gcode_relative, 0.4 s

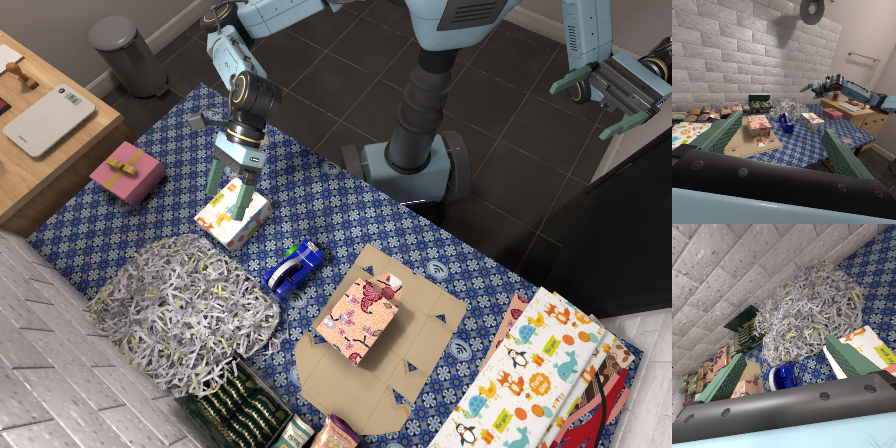R 432 -583 252, 65 -49 -58, -75 -53 -38, 110. L 422 80 367, 29 -95 -7, -96 -28 -8, 110. Camera 758 -396 838, -38 4 -93, 16 99 -3

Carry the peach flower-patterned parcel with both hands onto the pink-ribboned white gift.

T1 G91 G1 X-55.4 Y-1.2 Z-66.3 A5.7 B21.9 C3.3 S110.0
